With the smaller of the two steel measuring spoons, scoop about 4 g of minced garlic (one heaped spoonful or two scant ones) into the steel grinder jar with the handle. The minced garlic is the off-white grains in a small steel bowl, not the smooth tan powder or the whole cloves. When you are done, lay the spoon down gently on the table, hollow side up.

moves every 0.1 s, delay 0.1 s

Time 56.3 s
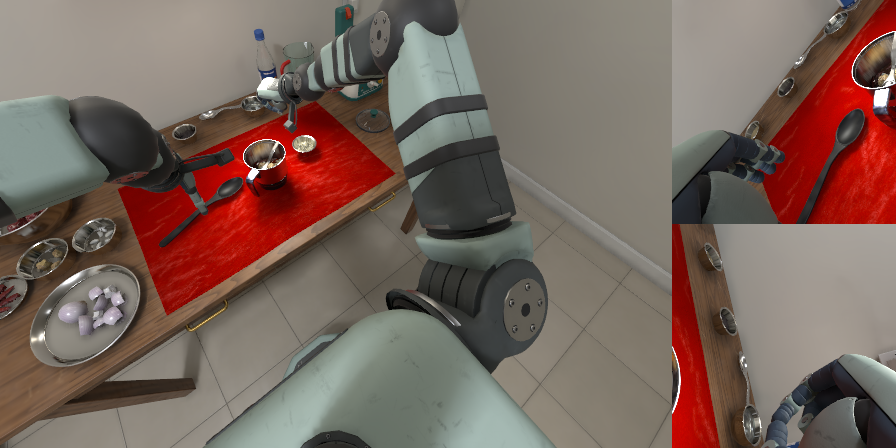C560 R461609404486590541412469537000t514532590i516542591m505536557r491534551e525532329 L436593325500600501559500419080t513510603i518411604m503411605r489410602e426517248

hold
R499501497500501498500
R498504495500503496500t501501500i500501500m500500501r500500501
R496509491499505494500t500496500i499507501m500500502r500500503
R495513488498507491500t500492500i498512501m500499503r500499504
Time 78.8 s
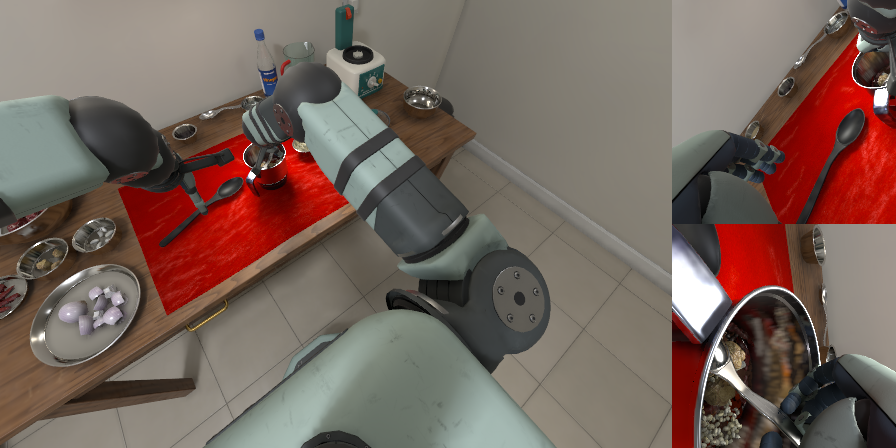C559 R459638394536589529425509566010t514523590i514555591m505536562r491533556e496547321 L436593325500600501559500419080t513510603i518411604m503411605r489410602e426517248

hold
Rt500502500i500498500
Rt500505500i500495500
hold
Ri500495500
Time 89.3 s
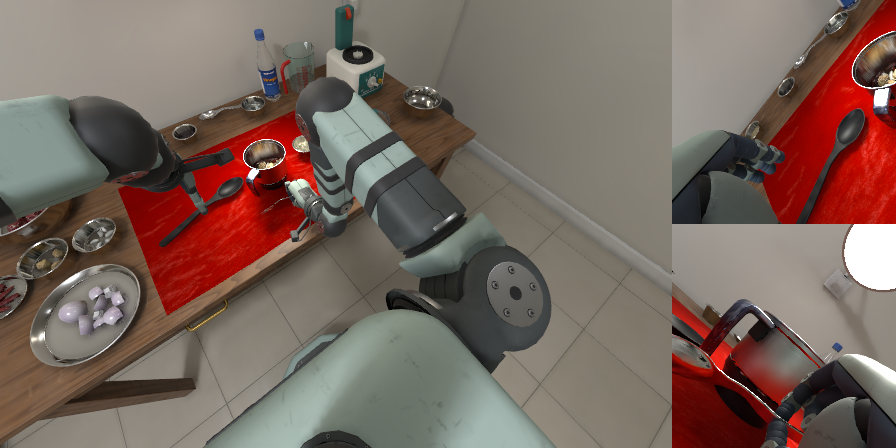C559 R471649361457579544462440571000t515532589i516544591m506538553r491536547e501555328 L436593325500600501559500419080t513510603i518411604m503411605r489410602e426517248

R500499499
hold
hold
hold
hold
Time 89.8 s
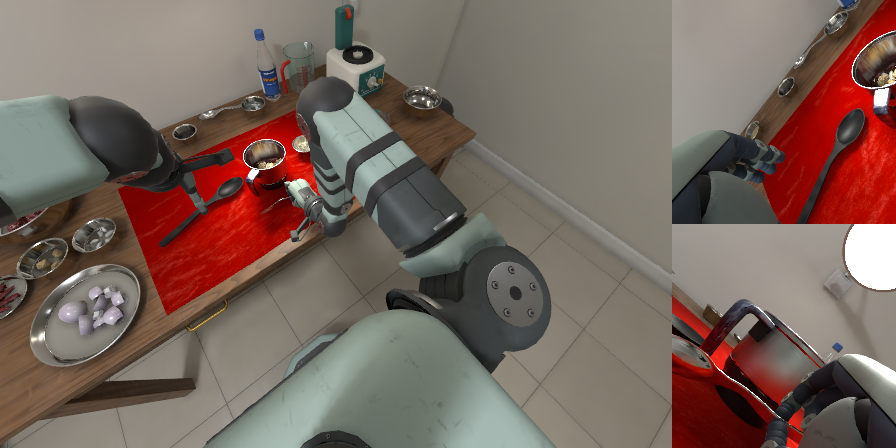C559 R471649361457579544462440571000t515532589i516544591m506538553r491536547e501555328 L436593325500600501559500419080t513510603i518411604m503411605r489410602e426517248

hold
hold
hold
hold
R500503499500499501500
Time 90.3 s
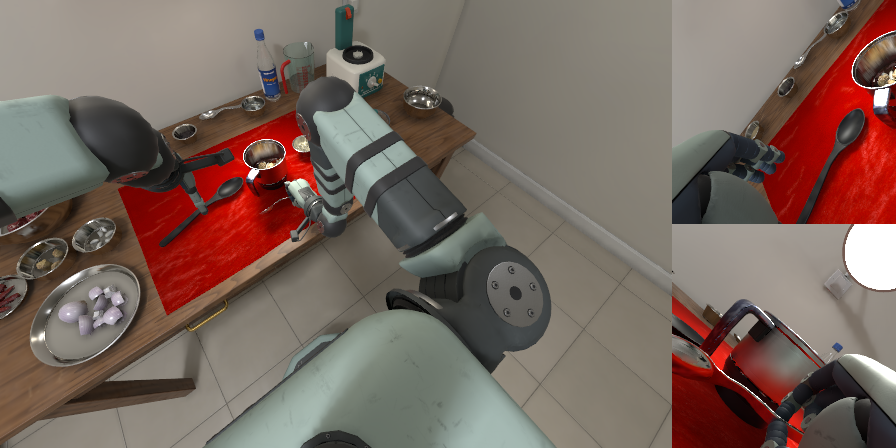C559 R471649361457579544462440571000t515532589i516544591m506538553r491536547e501555328 L436593325500600501559500419080t513510603i518411604m503411605r489410602e426517248

R500507499499499501500
R500510499499500501500
R501511499499500501500
R501511499499500501500
R500508499500500501500
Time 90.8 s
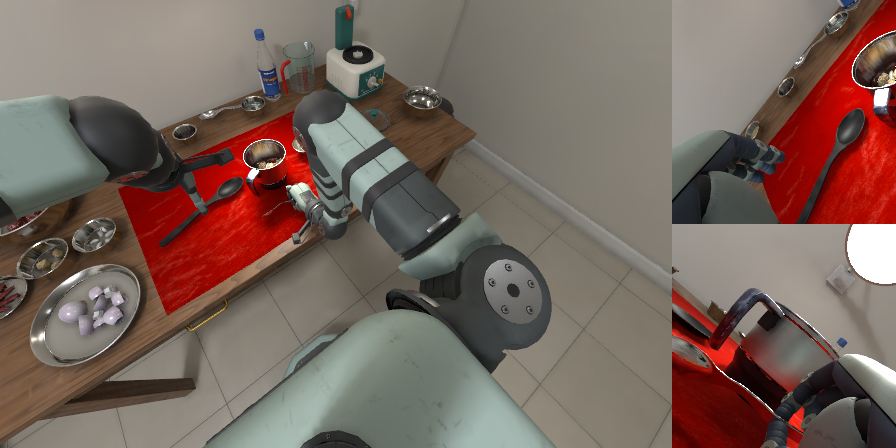C559 R471654361455579542463441572000t515532589i516544591m506538553r491536547e499560328 L436593325500600501559500419080t513510603i518411604m503411605r489410602e426517248

R500506499
R500504499
hold
hold
hold
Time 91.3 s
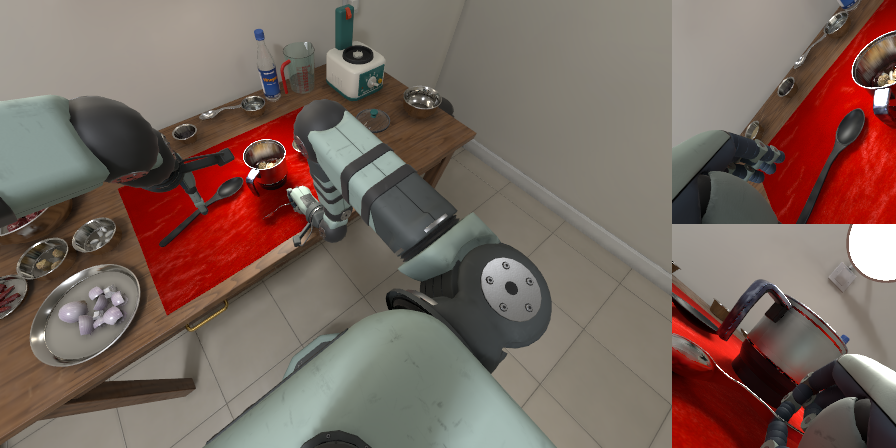C559 R471656361455579542463441572000t515532589i516544591m506538553r491536547e499563328 L436593325500600501559500419080t513510603i518411604m503411605r489410602e426517248

hold
hold
hold
Rt500505498i501495498
Rt500501499i500498499
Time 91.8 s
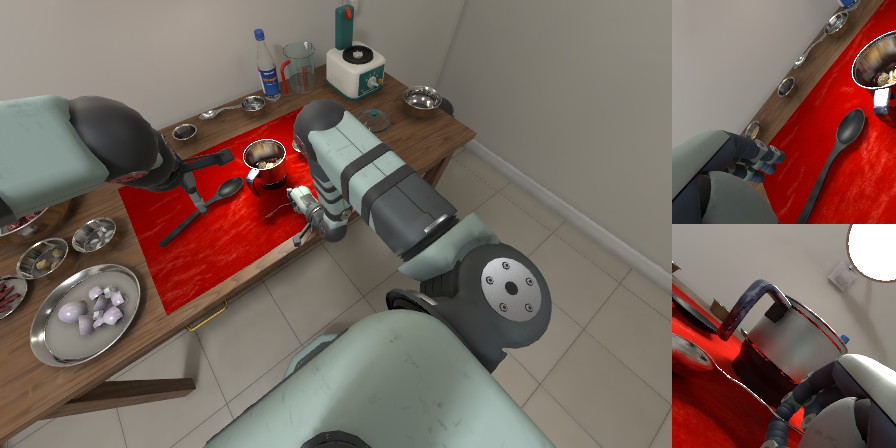C559 R471656361455579542463441572000t515532589i516544591m506538553r491536547e499563328 L436593325500600501559500419080t513510603i518411604m503411605r489410602e426517248

Rt500499500i500501500
hold
Rt501499500i500501500
Ri500501500
Rt500496500i499504500
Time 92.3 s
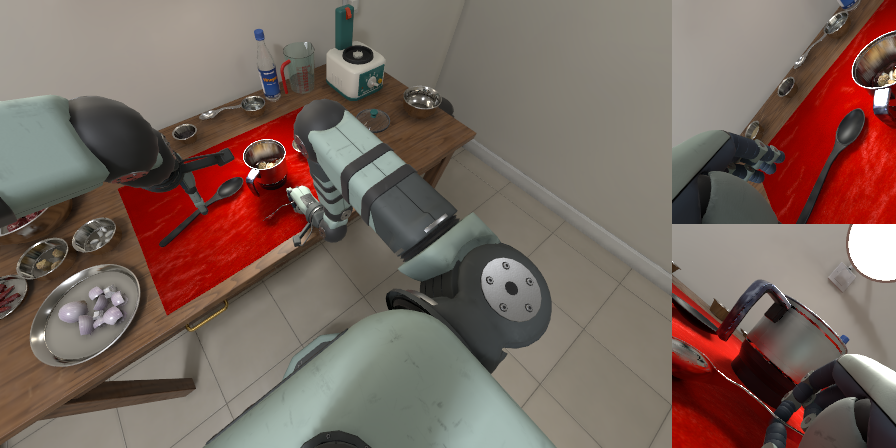C559 R471656361455579542463441572000t515530590i516545591m506538553r491536547e499563328 L436593325500600501559500419080t513510603i518411604m503411605r489410602e426517248

Rt500494500i499507500m500499503r500499503
Rt500493500m500499506r500499504
Rt500494501m500499506r500499504
Rm500500505r500499505
Rt500497502i500501500m500500504r500499504
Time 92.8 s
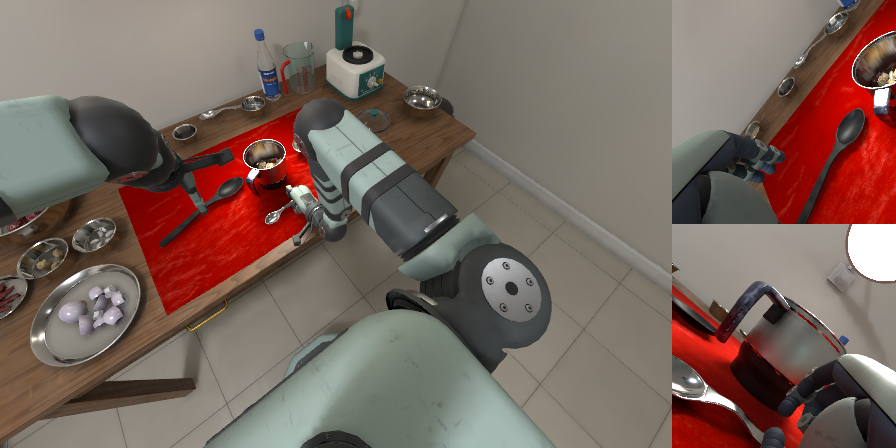C559 R471656361455579543463440571006t515526589i515552591m506536559r491535551e499562328 L436593325500600501559500419080t513510603i518411604m503411605r489410602e426517249

Rr500499504
Rt500497502
hold
hold
hold
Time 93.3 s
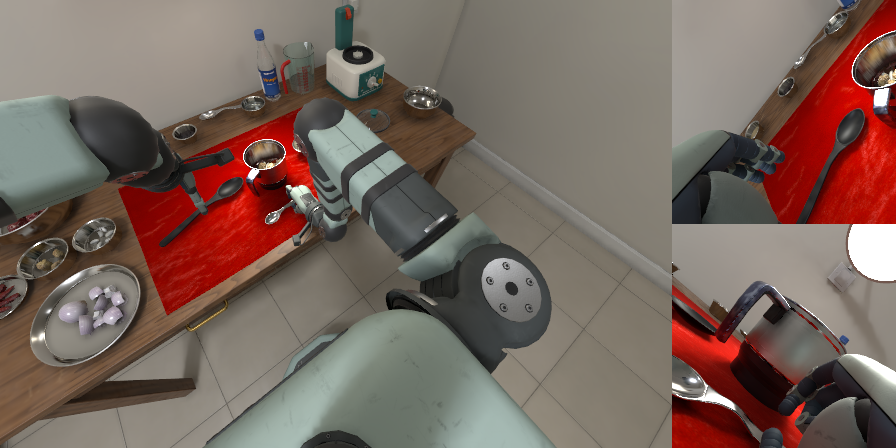C559 R471656361455579542463440572007t515526591i515553591m506536562r491534555e499562328 L436593325500600501559500419080t513510603i518411604m503411605r489410602e426517249

Rt499497501
hold
hold
hold
hold
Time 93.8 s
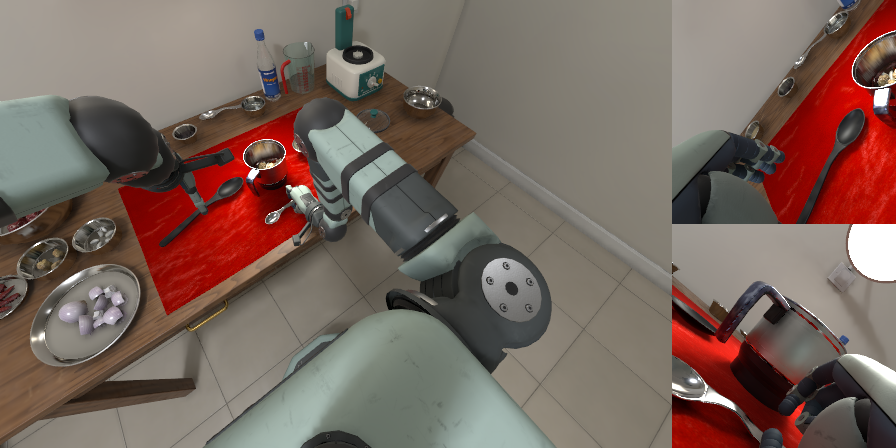C559 R471656361455579542463441572007t515526591i515553591m506536562r491534555e499562328 L436593325500600501559500419080t513510603i518411604m503411605r489410602e426517249

hold
hold
hold
hold
hold
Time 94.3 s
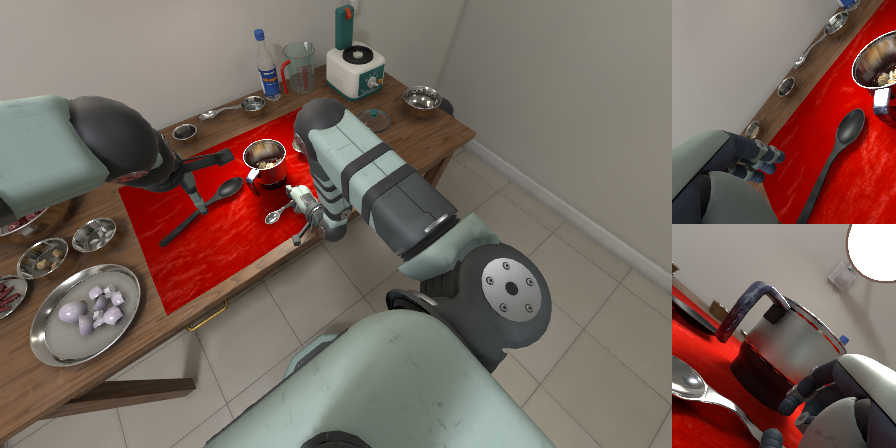C559 R471656361455579542463441572007t515526591i515553591m506536562r491534555e499562328 L436593325500600501559500419080t513510603i518411604m503411605r489410602e426517249

hold
hold
Rt500498500
hold
hold
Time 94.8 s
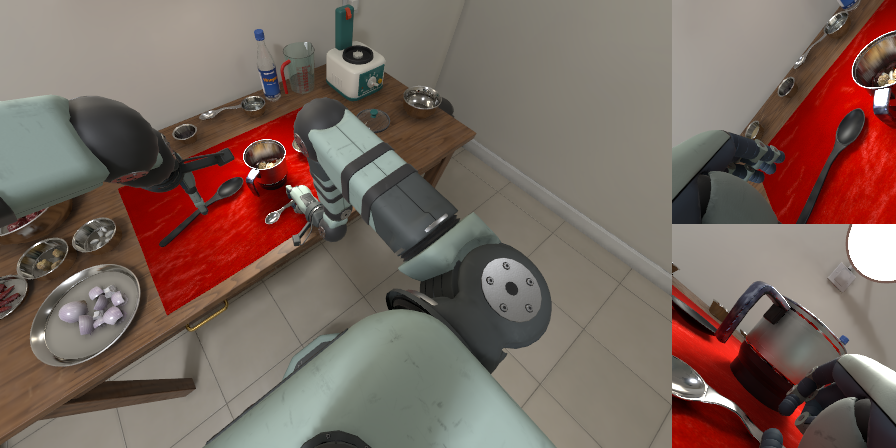C559 R471656361455579542463441572006t515526591i515553591m506536562r491534555e499562328 L436593325500600501559500419080t513510603i518411604m503411605r489410602e426517249

hold
hold
Rt499497500
hold
hold
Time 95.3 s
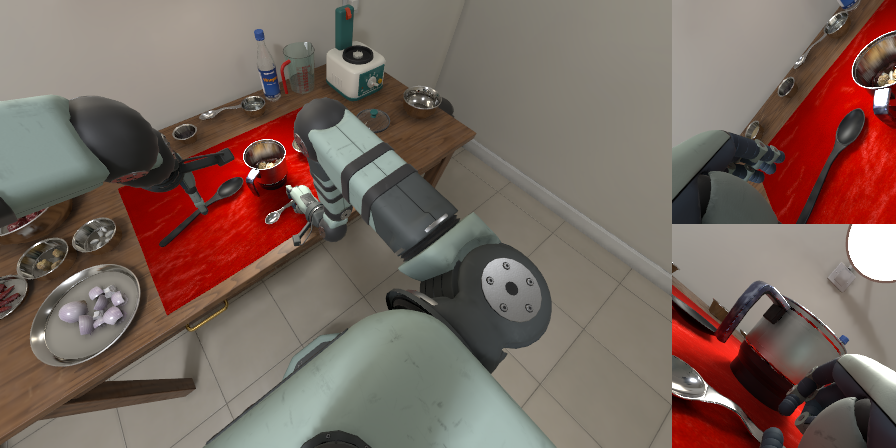C559 R471656361455579542463441572006t515526590i515553591m506536562r491534555e499562328 L436593325500600501559500419080t513510603i518411604m503411605r489410602e426517249

Rt499498500
hold
hold
Rt500497500
hold
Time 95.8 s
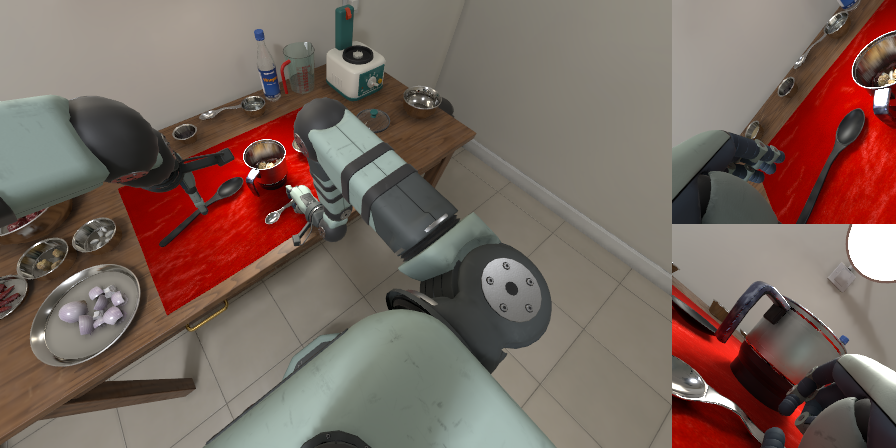C559 R471656361455579542463441572006t514526589i515553591m506536562r491534555e499562328 L436593325500600501559500419080t513510603i518411604m503411605r489410602e426517249

hold
hold
Rt499496501
hold
hold
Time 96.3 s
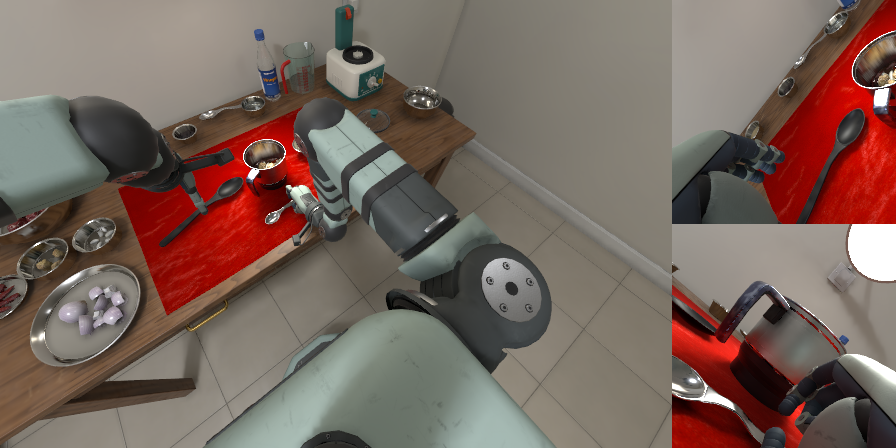C559 R471656361455579542463440572006t515526588i515553591m506536562r491534555e500562328 L436593325500600501559500419080t513510603i518411604m503411605r489410602e426517249

hold
Rt500496501
hold
Rt500495502
Rt499495502
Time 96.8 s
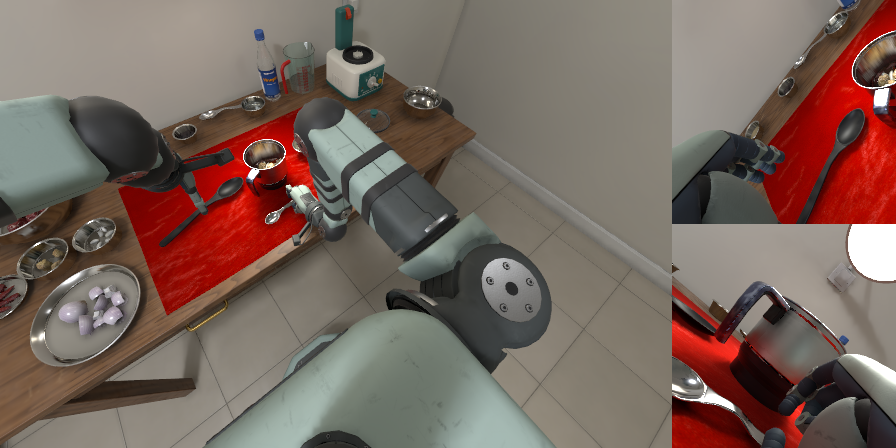C559 R471656361455579542463440572007t515525588i515553591m506536562r491534555e500562328 L436593325500600501559500419080t513510603i518411604m503411605r489410602e426517249

hold
Rt499495501
Rt499494501
hold
hold
